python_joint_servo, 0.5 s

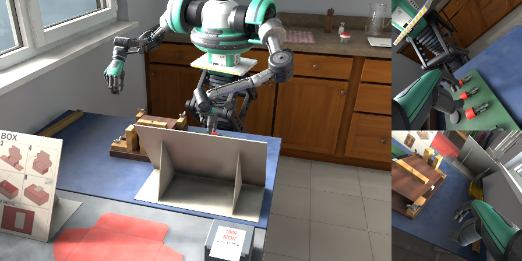R joints -18 49 18 129 50 -69 7, 398 -331 906, 0 0 -100, 98 20 0, 28, tips 15 25 125, 24 68 125, 6 68 125, -10 41 66, -21 39 60. L joints 67 39 -88 87 102 -91 -118, 362 140 802, 0 0 -100, 97 26 0, 24, tips 15 -28 125, 24 -66 125, 6 -66 125, -10 -40 67, -21 -39 60. Torso joints 292. Base. Camera 1609 800 1542, -76 -45 -46, -51 86 0
right.servo_j([-0.315, 0.860, 0.318, 2.243, 0.872, -1.198, 0.131])
right.gripper.move(0.028)
right.move_thumb(0.015, 0.025, 0.125)
right.move_index(0.024, 0.068, 0.125)
right.move_middle(0.006, 0.068, 0.125)
right.move_ring(-0.010, 0.041, 0.066)
right.move_little(-0.021, 0.039, 0.060)
left.servo_j([1.162, 0.673, -1.536, 1.522, 1.782, -1.582, -2.067])
left.gripper.move(0.024)
left.move_thumb(0.015, -0.028, 0.125)
left.move_index(0.024, -0.066, 0.125)
left.move_middle(0.006, -0.066, 0.125)
left.move_ring(-0.010, -0.040, 0.067)
left.move_little(-0.021, -0.039, 0.060)
torso.move(0.292)
base.move(0.000, 0.000, 0.000)

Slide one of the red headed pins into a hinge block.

right.move_index(0.023, 0.068, 0.125)
left.servo_j([1.146, 0.665, -1.541, 1.501, 1.765, -1.567, -2.093])
